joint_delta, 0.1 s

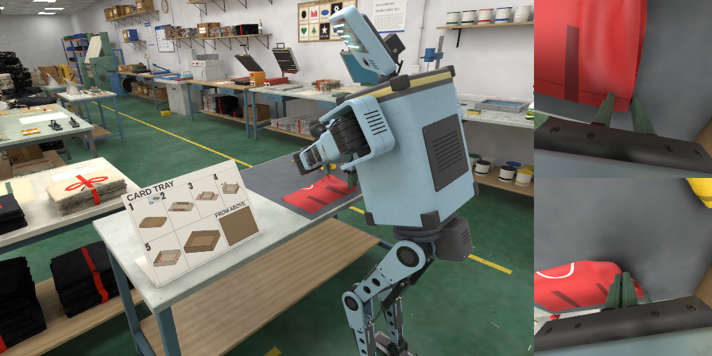R joints 84 27 -78 86 -93 97 59, 441 -125 851, -37 6 -93, -2 -100 -5, 2. L joints 77 -12 -91 87 56 -97 100, 306 -144 815, 3 4 -100, 5 -100 -4, 29. Torso joints 456. Base. Camera -525 1045 1474, 72 -58 -40, -64 -76 -5

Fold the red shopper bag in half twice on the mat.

R501500500500500500500502 L498505498502500501499497 B500500500
